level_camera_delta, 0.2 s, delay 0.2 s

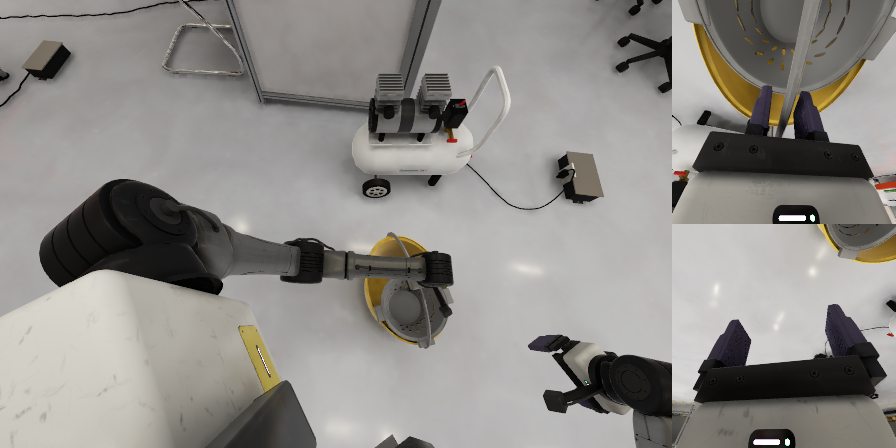R 449 586 -83, 0 100 0, -51 0 86, 94. L 245 798 121, 0 100 0, -97 0 -23, 30. Base. Camera 1172, 0 93 36, 100 0 0

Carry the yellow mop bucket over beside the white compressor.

R500500501 L499496501500500500540 B500500500
